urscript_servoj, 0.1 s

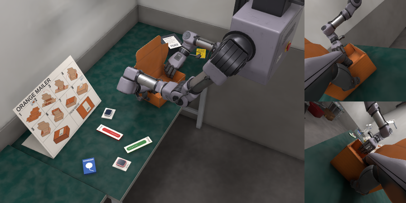R joints 14 6 75 57 -81 -100, 485 -162 802, 21 23 -95, -1 97 23, 10, tips 15 37 122, 22 62 124, 5 62 124, -12 62 121, -31 62 109. L joints 26 -6 60 43 -94 -99, 480 73 815, -4 -20 -98, 21 96 -21, 4, tips 15 -40 123, 22 -60 125, 5 -57 124, -12 -56 122, -30 -55 109. Torso joints 551. Base. Camera -282 1145 2112, 40 -58 -71, -82 -57 0
servoj([0.2413, 0.1014, 1.3154, 0.9948, -1.4173, -1.7374]) # right
rq_move(229) # right
set_thumb([0.015, 0.037, 0.122]) # right
set_index([0.022, 0.062, 0.124]) # right
set_middle([0.005, 0.062, 0.124]) # right
set_ring([-0.012, 0.062, 0.121]) # right
set_little([-0.031, 0.062, 0.109]) # right
servoj([0.4547, -0.1039, 1.0531, 0.7510, -1.6484, -1.7271]) # left
rq_move(246) # left
set_thumb([0.015, -0.040, 0.123]) # left
set_index([0.022, -0.060, 0.125]) # left
set_middle([0.005, -0.057, 0.124]) # left
set_ring([-0.012, -0.056, 0.122]) # left
set_little([-0.030, -0.055, 0.109]) # left
set_torso([0.551])
set_base([0.000, 0.000, 0.0000])

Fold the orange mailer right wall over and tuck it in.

servoj([0.2392, 0.0977, 1.3192, 0.9937, -1.4171, -1.7344]) # right
rq_move(255) # right
set_thumb([0.019, 0.059, 0.112]) # right
set_index([0.021, 0.051, 0.121]) # right
set_middle([0.005, 0.058, 0.123]) # right
set_ring([-0.012, 0.059, 0.120]) # right
set_little([-0.032, 0.061, 0.109]) # right
servoj([0.4512, -0.1022, 1.0407, 0.7507, -1.6380, -1.7340]) # left
rq_move(255) # left
set_thumb([0.017, -0.063, 0.113]) # left
set_index([0.021, -0.044, 0.119]) # left
set_middle([0.005, -0.049, 0.121]) # left
set_ring([-0.012, -0.053, 0.121]) # left
set_little([-0.028, -0.053, 0.108]) # left
